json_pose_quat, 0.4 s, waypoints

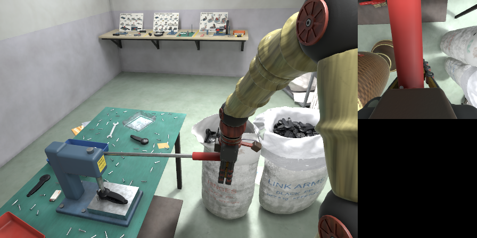R 320 -328 923, 5 -5 -100, 33 -94 7, 18. Base. Camera 124 233 1532, 48 -70 -53, -84 -55 -4
{"arm": {"position": [0.320, -0.328, 0.923], "rotation": [0.031, 0.985, 0.169, 0.021], "gripper": 0.018}, "base": [0.000, 0.000, 0.000]}

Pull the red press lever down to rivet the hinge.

{"arm": {"position": [0.321, -0.330, 0.919], "gripper": 0.017}}
